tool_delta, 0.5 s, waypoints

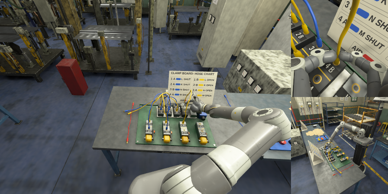R 330 810 735, -54 46 70, 76 -9 64, 2, tips 0 -18 158, 30 124 158, 0 8 160, -30 125 157. Base. Head -13 45. Camera 904, 0 71 71, 100 0 0

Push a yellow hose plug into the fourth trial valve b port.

R490498509500499500498t500522487i500489509m500471477r500488510 B500500501
